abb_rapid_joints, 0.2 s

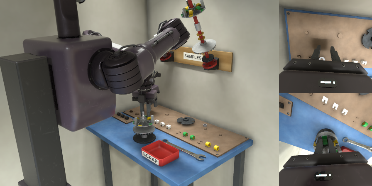R joints 106 -6 -119 83 -61 19 -24, 457 72 961, 0 0 -100, 39 -92 0, 18. L joints 96 23 -125 61 -53 13 -53, 663 213 924, 21 -3 -98, -12 -99 0, 34. Torso joints 791. Base. Camera -411 -786 1472, 66 68 -31, 70 -71 -5
T_ROB_R: MoveAbsJ [106.1,-5.6,-118.9,82.9,-61.4,19.1,-23.7], vmax, fine, tool0;
T_ROB_R: g_MoveTo 17.8;
T_ROB_L: MoveAbsJ [96.4,23.0,-124.8,61.1,-53.1,12.8,-53.0], vmax, fine, tool0;
T_ROB_L: g_MoveTo 34.0;
Set_torso [791.1];
Set_base [0.0,0.0,0.0];

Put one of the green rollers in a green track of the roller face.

T_ROB_R: MoveAbsJ [107.7,-4.8,-117.8,83.8,-62.5,20.2,-23.7], vmax, fine, tool0;
T_ROB_L: MoveAbsJ [96.4,23.0,-124.8,61.2,-53.1,12.8,-53.0], vmax, fine, tool0;
Set_base [-0.1,0.1,0.0];
